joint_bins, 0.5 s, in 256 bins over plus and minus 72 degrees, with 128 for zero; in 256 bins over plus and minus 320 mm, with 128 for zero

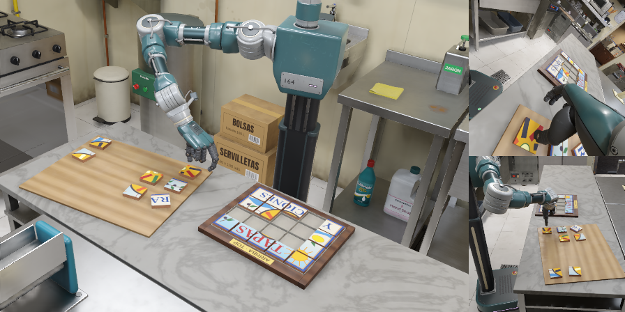R joints 56 86 -79 124 106 -48 -56, 346 -220 65, 0 0 -100, 17 99 0, 63, tips 15 8 124, 24 86 126, 6 86 126, -10 40 66, -21 39 60. Torso joints 763. Base. Camera 1572 274 897, -82 -26 -52, -34 94 6

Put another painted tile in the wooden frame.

124 133 126 122 139 129 109 167 128 128 128 128 128 128 128 128 128 128 128 128 128 128 128 128 128 128 128
